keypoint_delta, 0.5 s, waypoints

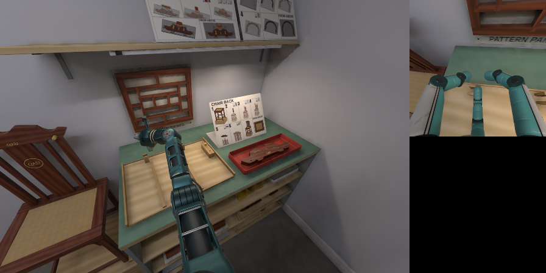R -315 460 593, -50 63 59, 85 48 21, 30, tips 0 -23 152, 20 12 152, -20 12 153. Base. Head 67 36. Camera 607, 0 59 81, 100 0 0

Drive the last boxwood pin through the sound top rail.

R500500500504503502497498500t500500500i500500500m500499500 B546501518 E499500
